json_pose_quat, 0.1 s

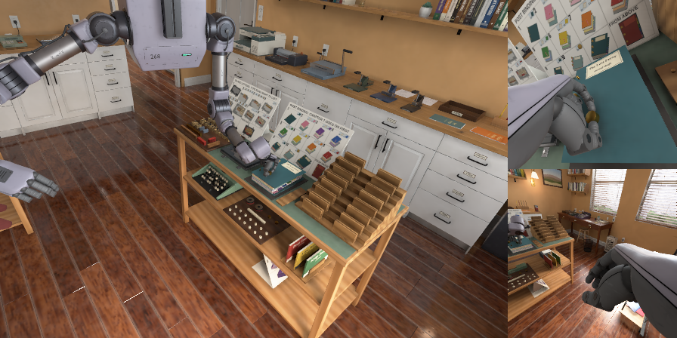R 420 -479 307, -19 49 -85, 81 57 15, 14, tips 15 32 125, 22 62 125, 5 61 126, -11 40 66, -27 37 60. L 322 360 51, 1 0 -100, 52 -86 0, 7, tips 15 -29 108, 22 -60 109, 5 -43 69, -11 -40 61, -27 -38 56. Base. Camera 1247 -357 867, -68 46 -56, 51 86 8
{"right": {"position": [0.420, -0.479, 0.307], "rotation": [0.201, -0.427, -0.862, -0.186], "gripper": 0.014, "thumb": [0.015, 0.032, 0.125], "index": [0.022, 0.062, 0.125], "middle": [0.005, 0.061, 0.126], "ring": [-0.011, 0.040, 0.066], "little": [-0.027, 0.037, 0.060]}, "left": {"position": [0.322, 0.360, 0.051], "rotation": [0.001, 0.963, 0.268, 0.002], "gripper": 0.007, "thumb": [0.015, -0.029, 0.108], "index": [0.022, -0.060, 0.109], "middle": [0.005, -0.043, 0.069], "ring": [-0.011, -0.040, 0.061], "little": [-0.027, -0.038, 0.056]}, "base": [0.000, 0.000, 0.000]}

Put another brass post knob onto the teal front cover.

{"right": {"index": [0.022, 0.062, 0.126], "ring": [-0.012, 0.040, 0.066]}, "left": {"gripper": 0.000, "thumb": [0.017, -0.037, 0.105], "index": [0.021, -0.052, 0.106], "middle": [0.005, -0.043, 0.066], "ring": [-0.011, -0.040, 0.060], "little": [-0.027, -0.038, 0.054]}}
